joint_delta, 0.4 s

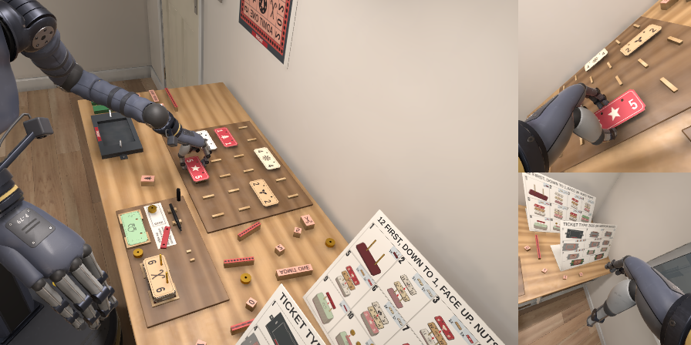R joints 72 44 -49 108 54 -97 47, 572 -214 407, 0 0 -100, 100 0 0, 96, tips 15 -12 123, 21 106 124, 4 106 125, -13 107 122, -28 104 102. L joints -28 35 12 112 3 -64 60, 354 482 40, 2 2 -100, -67 -74 -3, 48, tips 15 -14 125, 24 -76 125, 7 -76 125, -10 -41 58, -21 -41 52. Torso joints 791. Base. Camera 880 -425 882, -24 73 -64, 92 39 10

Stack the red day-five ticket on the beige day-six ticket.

R500500500499500501499500 L510540528628548354503485t501487499i500506500m500505499r499497498l500499498 B500500500
